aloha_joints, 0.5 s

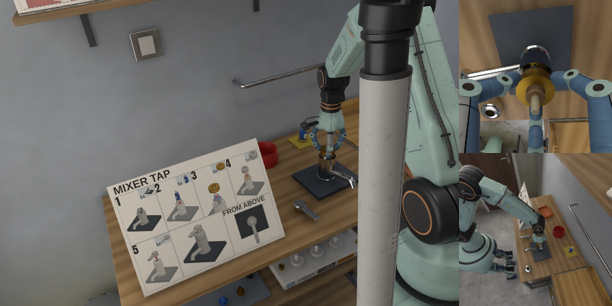R joints 14 25 107 3 41 17, 447 -117 129, 0 0 -100, 83 -55 0, 41, tips 0 -28 145, 24 14 146, -24 15 145. Torso joints 276. Base. Camera -293 495 777, 78 -28 -56, -41 -91 -11
[0.251, 0.428, 1.869, 0.058, 0.711, 0.291, 0.29, 0.000, -0.028, 0.145, 0.024, 0.014, 0.146, -0.024, 0.015, 0.145, 0.276, 0.000, 0.000, 0.000]

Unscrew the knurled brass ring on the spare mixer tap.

[0.249, 0.425, 1.874, 0.052, 0.704, -0.763, 0.18, 0.000, -0.012, 0.139, 0.003, 0.001, 0.135, -0.003, 0.001, 0.135, 0.276, 0.000, 0.000, 0.000]
